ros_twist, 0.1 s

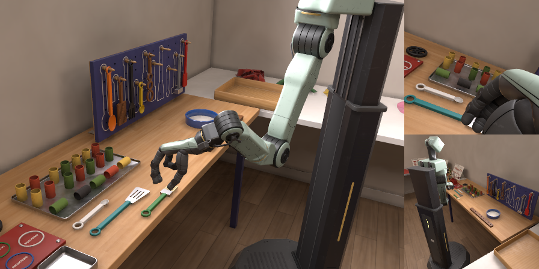R 583 313 134, 29 16 -95, 81 -57 15, 28, tips 20 33 149, 31 79 150, 9 80 150, -13 49 80. Base. Camera 583 1294 744, -10 -90 -42, -100 8 5

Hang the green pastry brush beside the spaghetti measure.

twist: {linear: {x: 0.004, y: 0.001, z: -0.098}, angular: {x: 0.00, y: 0.00, z: 0.00}}
gripper: {position: 0.027}
thumb: {thumb_x: 0.000, thumb_y: 0.000, thumb_z: 0.000}
index: {index_x: 0.000, index_y: 0.000, index_z: 0.000}
middle: {middle_x: 0.000, middle_y: 0.000, middle_z: 0.000}
ring: {ring_x: 0.000, ring_y: 0.000, ring_z: 0.000}
cmd_vel: {linear: {x: 0.000, y: 0.000}, angular: {z: 0.00}}
